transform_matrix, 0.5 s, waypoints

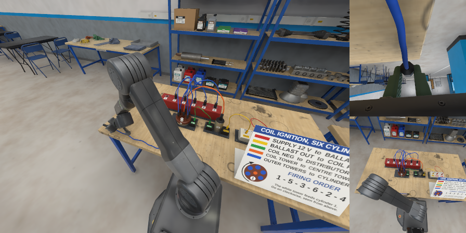R 230 641 49, 0 81 -59, -100 1 0, 19. Base. Head 22 44. Camera -94 32 658, 67 26 -70, 37 -93 0
matrix: -0.005 -1.000 0.005 0.230 -0.589 0.007 0.808 0.641 -0.808 0.001 -0.589 0.049; gripper: 0.019
base: 0.000 0.000 0.000
head: 0.377 0.772

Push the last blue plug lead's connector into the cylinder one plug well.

matrix: 0.321 -0.941 -0.106 0.385 -0.827 -0.333 0.454 0.576 -0.462 -0.058 -0.885 0.123; gripper: 0.000
